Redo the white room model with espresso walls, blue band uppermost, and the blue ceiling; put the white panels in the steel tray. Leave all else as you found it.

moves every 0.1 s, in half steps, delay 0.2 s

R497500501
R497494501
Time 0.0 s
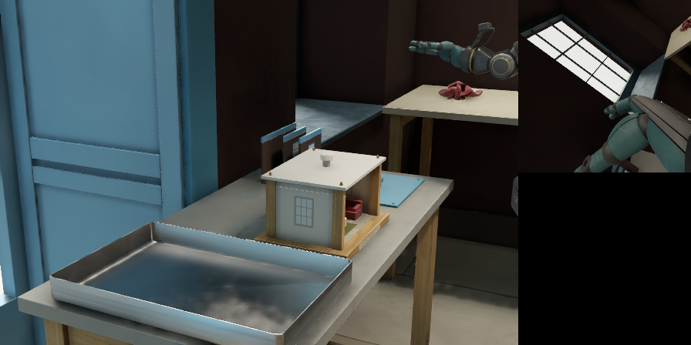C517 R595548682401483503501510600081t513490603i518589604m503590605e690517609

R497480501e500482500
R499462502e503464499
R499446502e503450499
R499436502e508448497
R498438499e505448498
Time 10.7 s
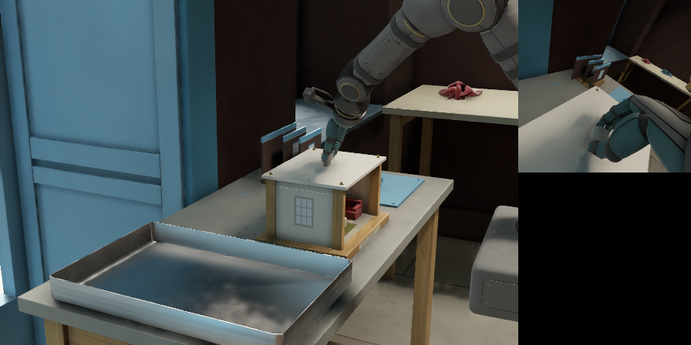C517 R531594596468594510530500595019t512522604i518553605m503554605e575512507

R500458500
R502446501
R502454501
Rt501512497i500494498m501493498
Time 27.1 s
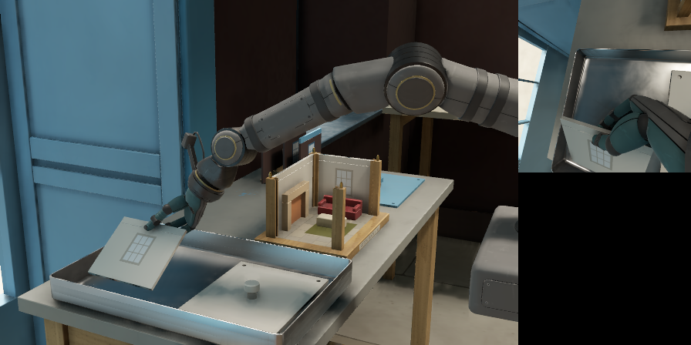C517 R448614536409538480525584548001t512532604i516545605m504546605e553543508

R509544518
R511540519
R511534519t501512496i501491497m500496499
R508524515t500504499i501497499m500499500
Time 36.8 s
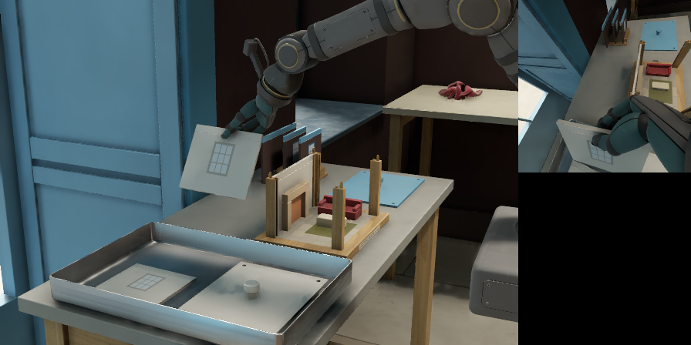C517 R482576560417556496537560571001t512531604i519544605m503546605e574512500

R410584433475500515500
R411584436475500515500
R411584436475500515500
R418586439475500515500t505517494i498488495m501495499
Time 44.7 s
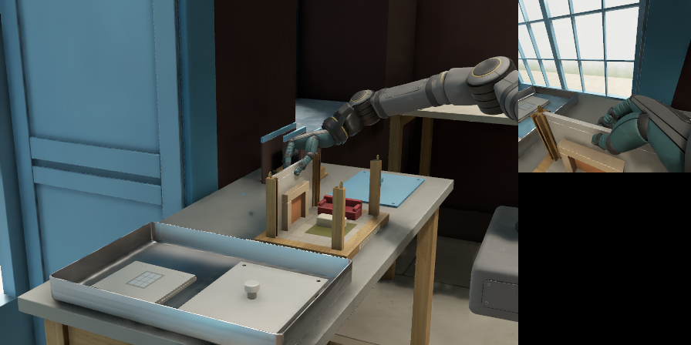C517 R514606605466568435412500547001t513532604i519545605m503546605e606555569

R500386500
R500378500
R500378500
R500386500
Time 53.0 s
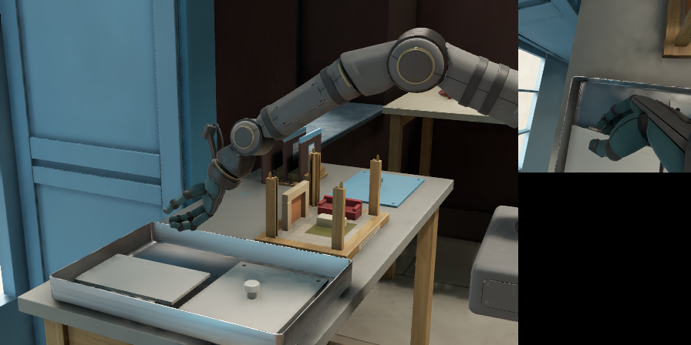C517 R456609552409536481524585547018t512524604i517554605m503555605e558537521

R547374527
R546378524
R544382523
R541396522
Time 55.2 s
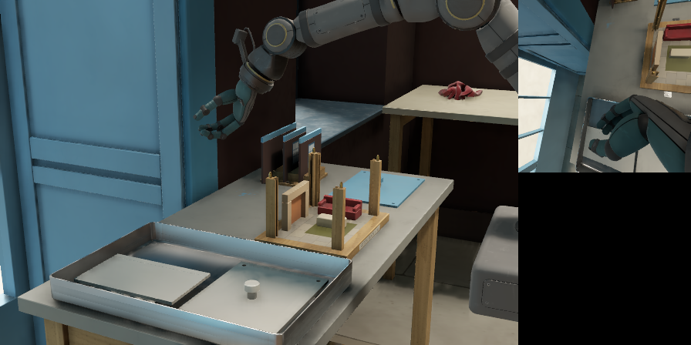C517 R470570560409537481525585547018t513524604i517554605m503555605e575513520

B503477501
B504469501
R503498504 B504462501
B505456501
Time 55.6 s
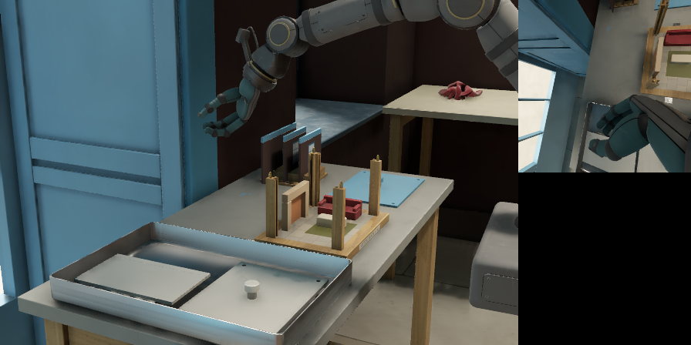C517 R472570566409537481525585547018t513524604i517554605m503555605e577513525

B506450502
B507445502
B507440501
B508436501
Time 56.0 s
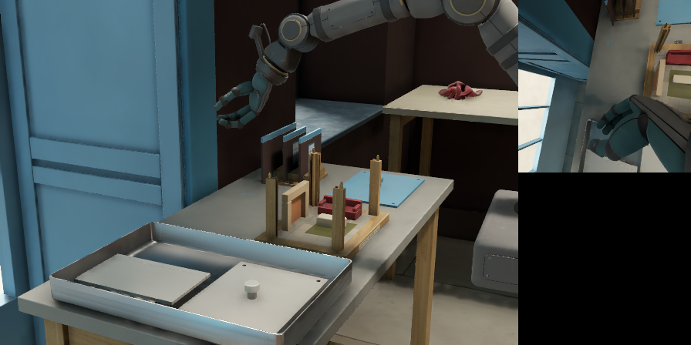C517 R478570584409537481524585547018t513524604i517554605m503555605e583513542

B509432502
B509430502
B508429502
B508428502
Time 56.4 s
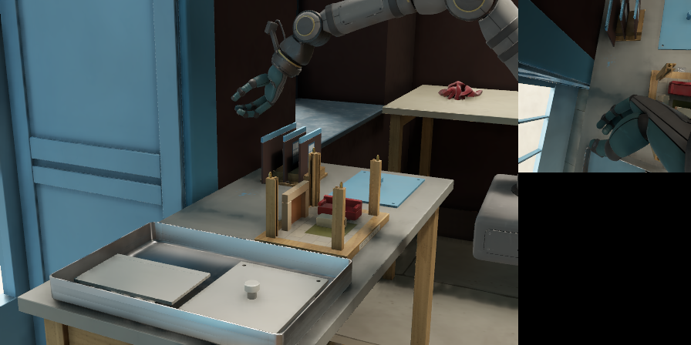C517 R486570610409537481524585547018t513524604i517554605m503555605e591513568

B509428502
B509430502
B509432502
B508435502
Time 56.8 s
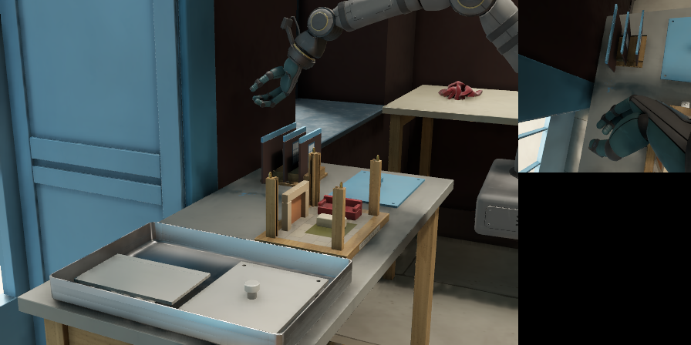C517 R496570639409537480524585547018t513524604i517554605m503555605e601513597

B507438502
B507443502
B507448501
B506454501
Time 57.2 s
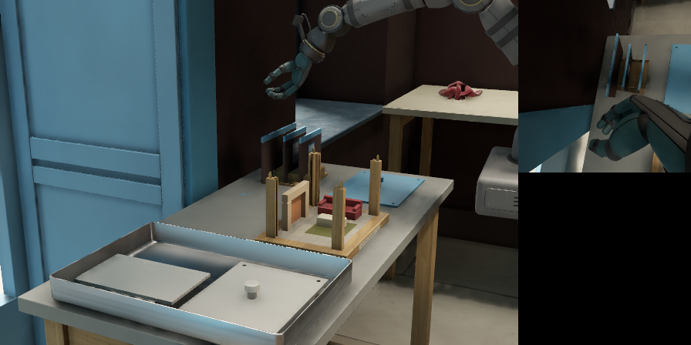C517 R504570665409537479523585547018t513524604i517554605m503555605e609513624

B505460501
B504467501
B503475501
B502483501
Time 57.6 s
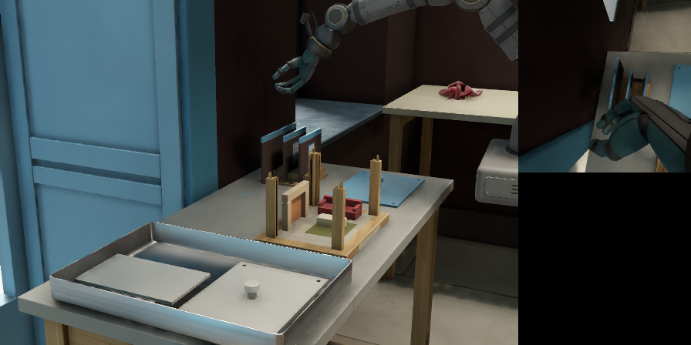C517 R509570683409537479523585547018t513524604i517554605m503555605e615513643

B501490500
hold
hold
hold
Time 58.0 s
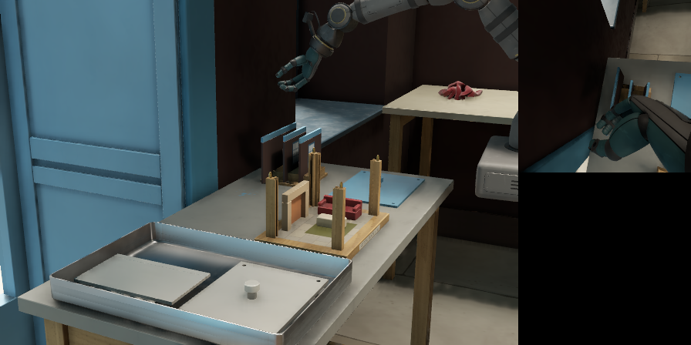C517 R511570689409537479523585547018t513524604i517554605m503555605e617513651

hold
R505502504504496497500
R509508509510490494500
R515516514519482487500e502500510
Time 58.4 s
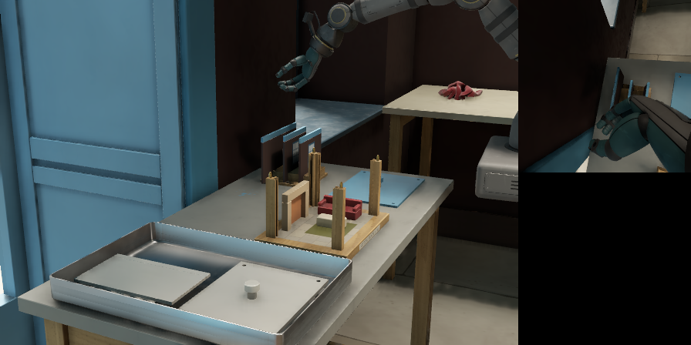C517 R511570689409537479523585547018t513524604i517554605m503555605e617513651

R523524522530474483500e504502515
R532530531540464477500e506502520
R540534537549454470500e509502524
R547536545557444463500e509502527
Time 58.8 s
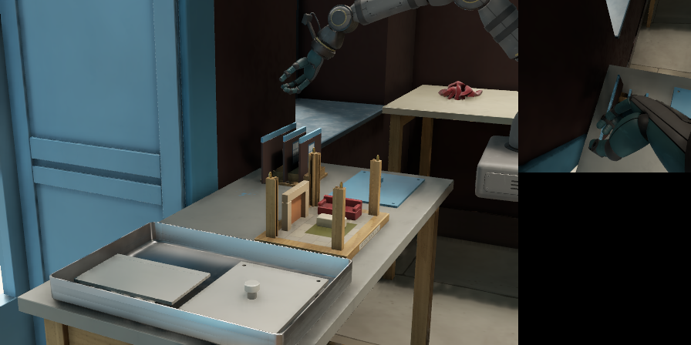C517 R513572690414544475524579557018t513524604i517554605m503555605e617513653

R554538554564436458500e512502530
R559536561570428451500e513502533
R565532564574420442500e515502534
R567528560578412433500e514502531
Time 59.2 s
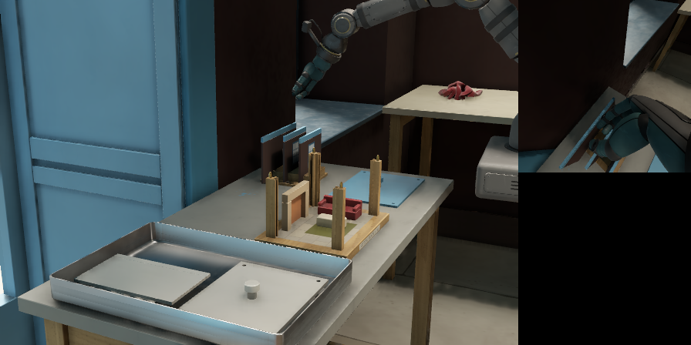C517 R521579697432567470516553583018t513524604i517554605m503555605e619514657

R567522559583408424500e512502526
R564510561585404419500e511504523
R554494563588404413500e509504522
R531488541586406412500e502512523
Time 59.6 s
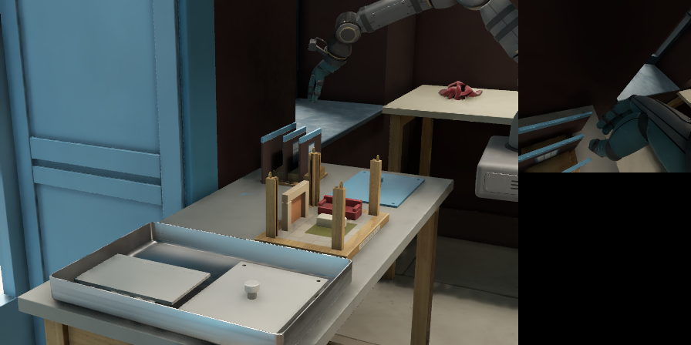C517 R534585708481597487477509597018t513524604i517554605m503555605e621514662

R494500484573414417500e484528525
R460510426555428431500e467546528
R442510388539444446500e458558529
R440494383530456461500e457560526
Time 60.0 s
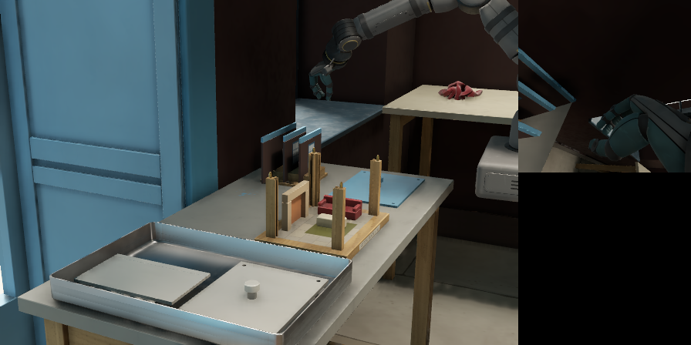C517 R540585713524592532430493571018t513524604i517554605m503555605e622516666

R450478395524466472500e462560524
R462464413519476483500e469556523
R474458433516484490500e474552521
R485454453512492493500e481546517
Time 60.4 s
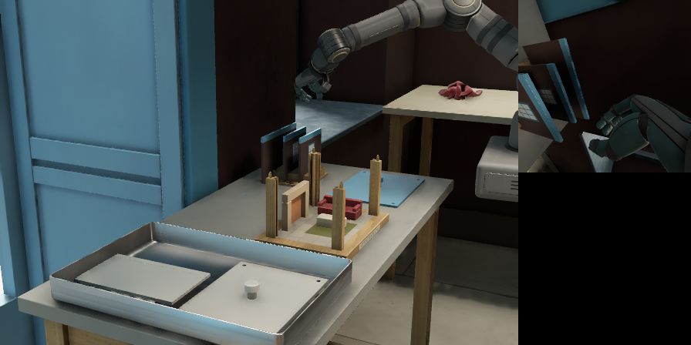C517 R531584695532577555414500550018t513524604i517554605m503555605e615525670

R493458468511496496500e485538513
R497462479e489530510
R500470487504500500500e492522507
R501480494e493516506
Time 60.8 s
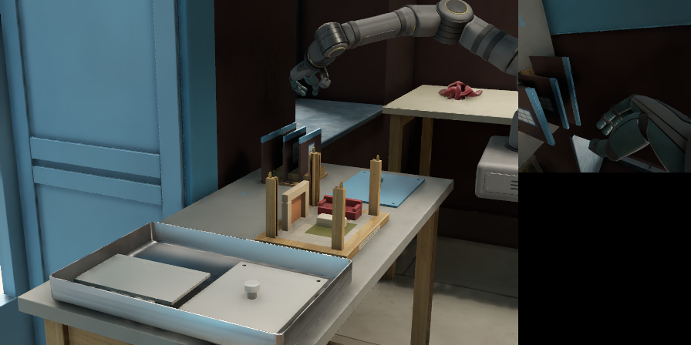C517 R528577688532572562411500546018t513524604i517554605m503555605e611533673

hold
hold
R502498501
hold
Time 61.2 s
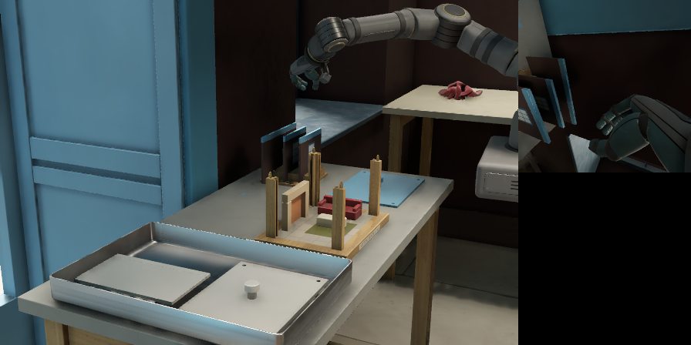C517 R528573686532571563411500546018t513524604i517554605m503555605e611536674

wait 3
R502522505
R503548508
R507582514
R508602517e495540520
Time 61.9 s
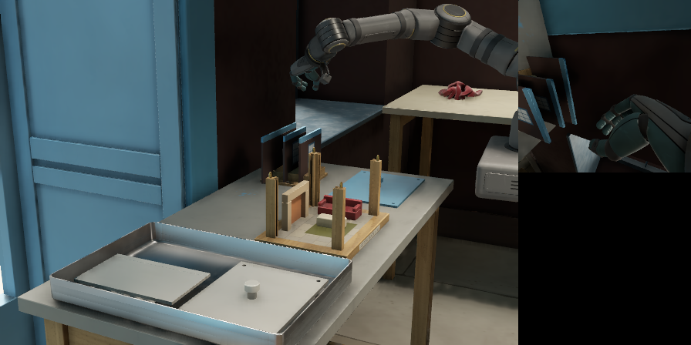C517 R528575687532571563411500546018t513524604i517554605m503555605e611536674

R508612517e496548522
R507610514500500500500e492548516
R506600510e490546511
R505586504
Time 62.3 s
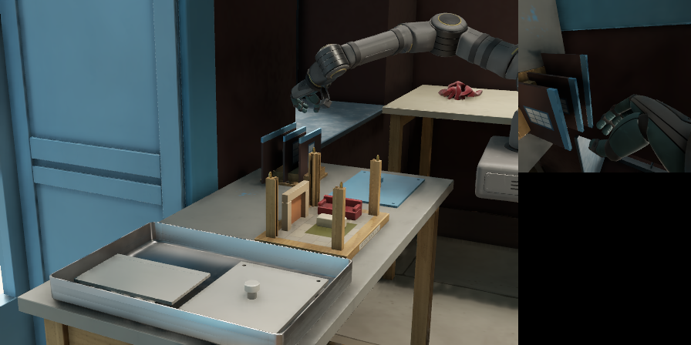C517 R529589689532571563411500546018t513524604i517554605m503555605e610541677

R502570501
R502554501
R500534500
hold
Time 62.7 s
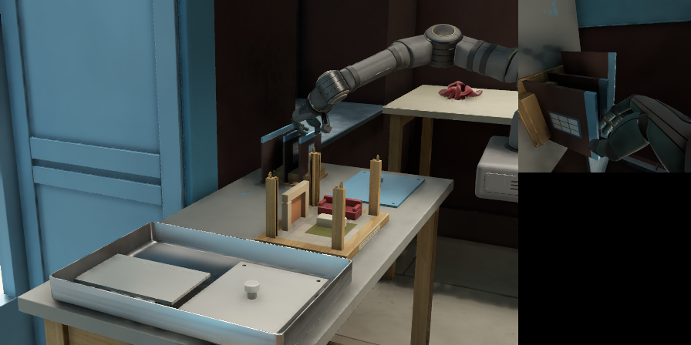C517 R530604690533571563411500546018t513524604i517554605m503555605e609548678

hold
R501500503
hold
hold
hold
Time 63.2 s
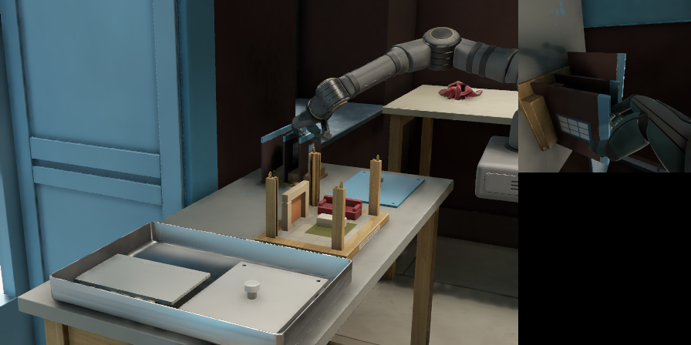C517 R530608690532571563411500546018t513524604i517554605m503555605e608550678

hold
R502498501
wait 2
Rt500502500i500498500m500497500
Rt500504500i500496500m500495500
Rt500504500i500495500m500495500
Rt500504500i500495500m500494500
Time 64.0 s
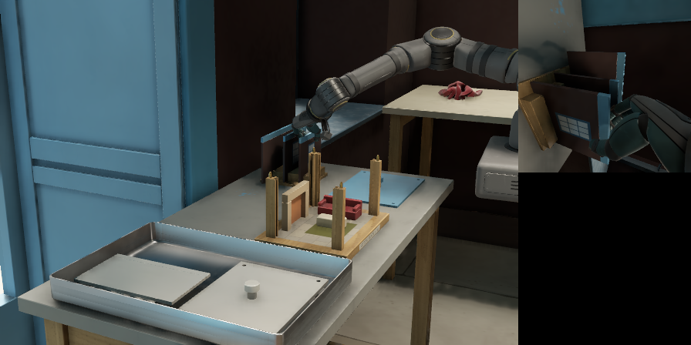C517 R530608690532571563411500546017t513524604i517554605m504554605e608550678

Rt500504500i500495500m500494500
Rt500504500i500495500m500494500
Rt500504500i500495500m500494500
Rt500501500i500495500m500499499
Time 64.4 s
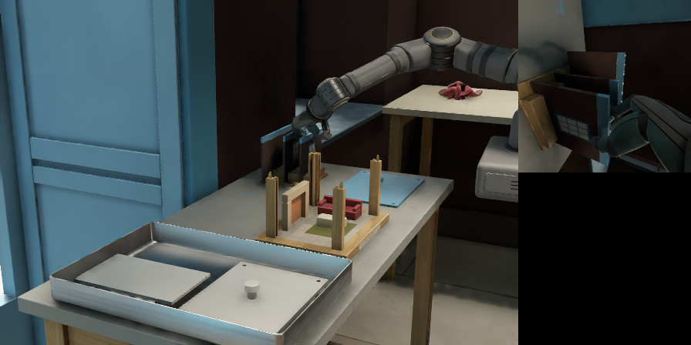C517 R530608690532571563411500546006t513529604i517548605m504547606e608550678

Rt501505498i500498498m500498498
Rt501510497i500496498m500498498
R501496503t501513496i500495497m500496498
R499478502t501511496
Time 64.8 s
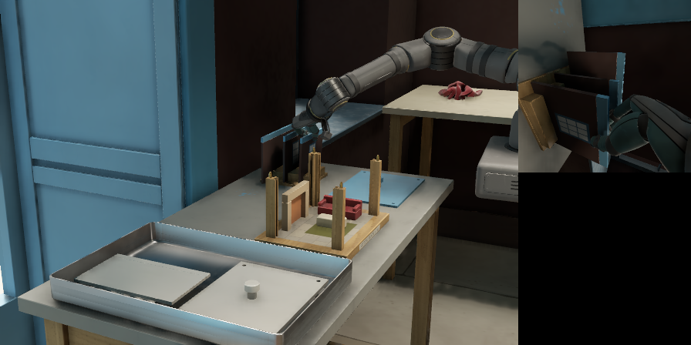C517 R530608690532571563411500546003t513529605i517545606m503545606e608550678

R500456500t501511496i499493497m500495498
R500432500
R502418501m501495498e511466501
R502420501e511470501
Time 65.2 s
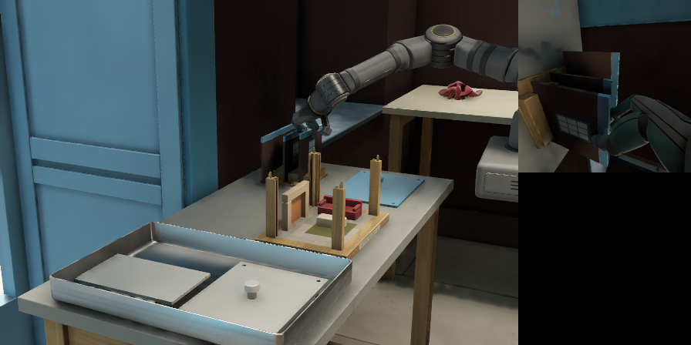C517 R530606690532571563411500546002t513531604i518545605m503545605e609548678

R500432500
R502456501
hold
hold
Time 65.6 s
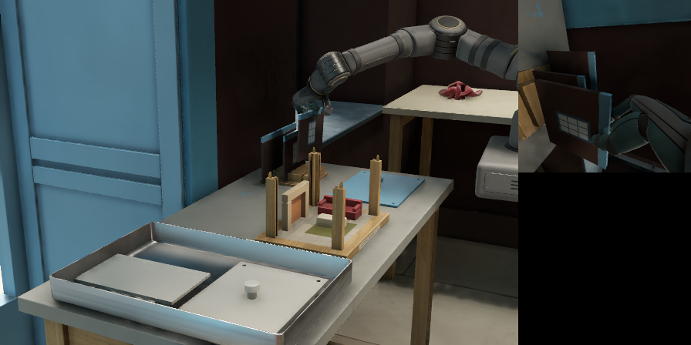C517 R530592690532571563411500546002t513531604i517545605m504545605e610543678

hold
hold
R504480486500492500500
R508460469502484501500
R514432447502472501500
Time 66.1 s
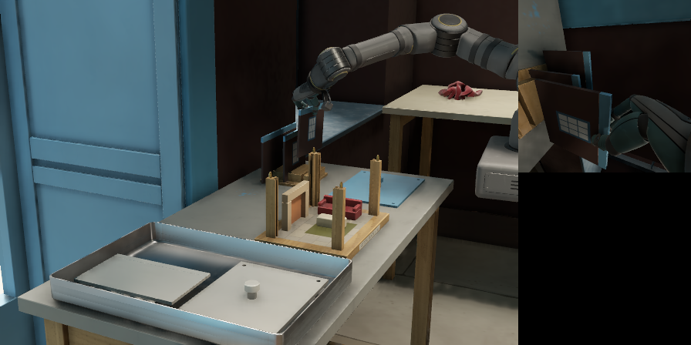C517 R530590690532571563411500546002t513531604i517545605m504545605e611542678

R517416431502464501500e539448507
R522406417502458501500e543446507
R525408410504454500500e544450505
R525420410504452500500e542456505
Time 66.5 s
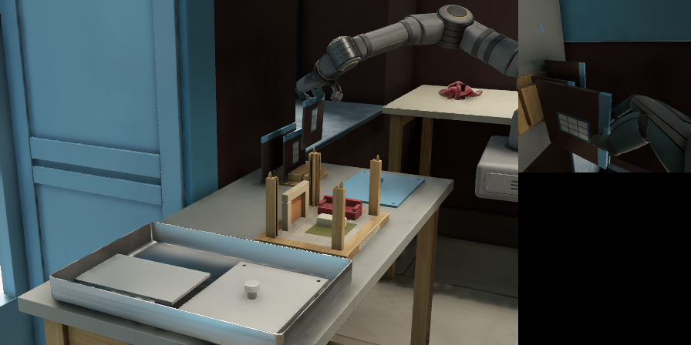C517 R531582683524570567406499534001t513531604i517545605m504545605e615535679

R523438414504452500500e539466507
R522456422504452502500e537476511
R519470432504452502500e537484515
R519480436502452501500e535492519
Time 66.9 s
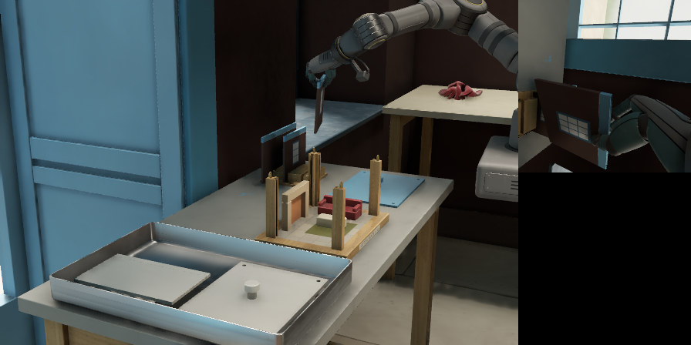C517 R534568669505569572400498508001t513531604i517545605m504545605e622528680

R520486439502454501500e533498520
R518492438502454501500e528502520
R518496438504452502500e525506521
R519498436504452502500e523510522
